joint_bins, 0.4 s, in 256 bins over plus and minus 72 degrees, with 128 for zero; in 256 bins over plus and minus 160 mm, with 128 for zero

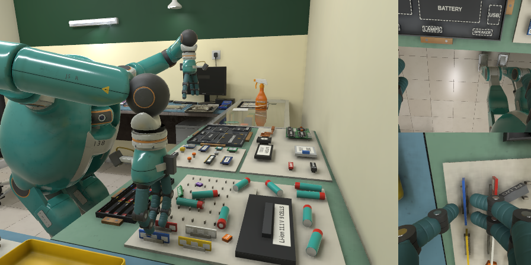R joints 114 88 -96 82 105 -78 -73, 548 -444 45, -1 -1 -100, 1 100 -1, 12, tips 0 -15 146, 12 14 147, -12 14 147. L joints 105 104 -49 126 -62 102 -35, 367 313 203, 0 0 -100, 0 -100 0, 126, tips 0 75 145, 12 -74 147, -12 -74 147. Torso joints 373. Base. Camera 767 -859 327, -29 93 -24, 96 29 -2

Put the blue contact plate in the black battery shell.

126 127 128 128 128 130 128 24 128 128 128 128 128 128 128 128 128 128 128 128 128 128 128 128 255 128 128 128 128 128 128 128 128 128 128 128 128 128
